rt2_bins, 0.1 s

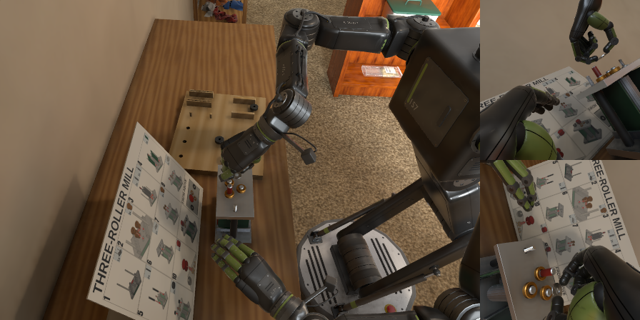R 560 27 185, 12 -28 -95, 89 45 -1, 7, tips 18 31 106, 18 62 108, 6 44 67, -10 42 60, -22 41 54. L 581 207 107, 44 -67 -60, -42 43 -80, 96, tips 15 12 123, 21 -106 124, 4 -106 125, -13 -107 122, -28 -104 102. Base. Camera 668 555 839, -14 -65 -74, -99 16 5

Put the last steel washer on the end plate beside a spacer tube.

0 131 145 127 128 128 140 244 128 128 128 128 128 127 128 128 128 128 128 128 128 128 128 128 128 128 128 128 128 0 128 128 128 128 128 128 128 128 128 128 128 128 128 128 128 128 128 128
